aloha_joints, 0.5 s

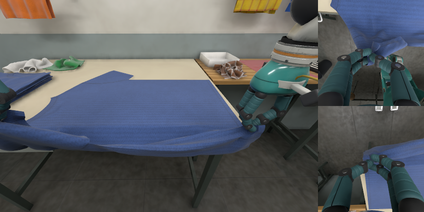R joints 71 63 -75 108 80 -76 -30, 423 -226 846, 0 1 -100, -1 100 1, 0, tips 0 -3 142, 12 7 145, -12 1 143. L joints 61 79 -57 122 -94 84 -32, 371 285 916, 0 -1 -100, 1 -100 1, 0, tips 0 4 141, 12 -6 144, -12 -7 144. Torso joints 486. Base. Head 0 35. Camera 196 0 1059, 81 0 -58, 0 -100 0
[1.071, 1.370, -1.003, 2.122, -1.640, 1.465, -0.564, 0.00, 0.000, 0.004, 0.141, 0.012, -0.006, 0.144, -0.012, -0.007, 0.144, 1.241, 1.104, -1.317, 1.879, 1.401, -1.323, -0.525, 0.00, 0.000, -0.003, 0.142, 0.012, 0.007, 0.145, -0.012, 0.001, 0.143, 0.486, 0.000, 0.000, 0.000, -0.001, 0.619]

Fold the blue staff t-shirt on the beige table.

[1.174, 1.301, -0.979, 1.961, -1.581, 1.559, -0.641, 0.00, 0.000, -0.014, 0.130, 0.012, 0.009, 0.137, -0.012, 0.011, 0.135, 1.265, 1.094, -1.304, 1.833, 1.431, -1.342, -0.562, 0.00, 0.000, 0.016, 0.129, 0.012, -0.012, 0.136, -0.012, -0.012, 0.136, 0.486, 0.000, 0.000, 0.000, -0.001, 0.619]
